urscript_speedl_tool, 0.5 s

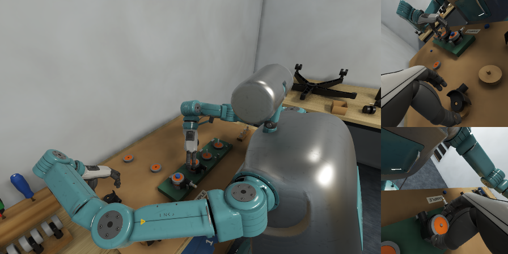R -12 548 607, 1 100 0, -15 0 -99, 44, tips 15 16 124, 21 76 125, 4 75 125. L -334 561 477, 0 100 0, -69 0 -72, 66, tips 15 -6 125, 21 -87 125, 4 -88 125. Base. Camera 630, -2 53 85, 100 4 0

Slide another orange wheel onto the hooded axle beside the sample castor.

speedl(in_tool([0.000, 0.000, 0.008, 0.00, 0.00, 0.00]), a=5) # right
rq_move(178) # right
set_thumb([0.000, -0.004, 0.001]) # right
set_index([0.002, 0.003, 0.001]) # right
set_middle([0.000, 0.002, 0.001]) # right
speedl(in_tool([0.000, -0.001, 0.010, 0.00, 0.00, 0.01]), a=5) # left
rq_move(85) # left
set_thumb([0.000, -0.005, 0.000]) # left
set_index([0.000, 0.005, 0.000]) # left
set_middle([0.000, 0.006, -0.001]) # left
set_base([0.000, 0.000, 0.000])
